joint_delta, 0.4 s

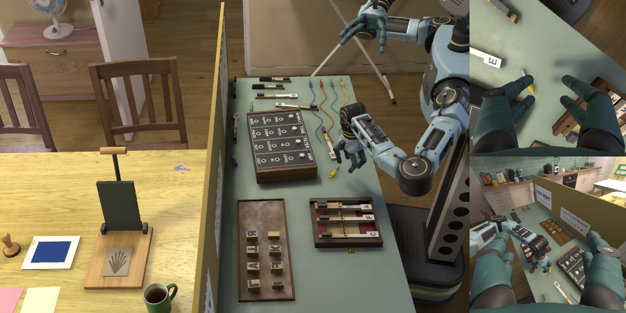R joints 80 18 -37 123 77 -77 118, 361 88 483, 30 87 -39, 94 -34 -4, 112, tips 19 -66 131, 19 66 131, -19 66 131, -19 -66 131. L joints 51 67 -61 130 78 -93 12, 350 227 85, -5 -4 -100, -69 72 1, 41, tips 19 29 131, 19 -29 131, -19 -29 131, -19 29 131. Torso joints 679. Base. Camera 417 1523 1264, 19 -72 -67, -97 -22 -4

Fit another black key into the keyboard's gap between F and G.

R499500500500500500500500 L522361472464557448418501t500500500i500499500m500500500r500500499
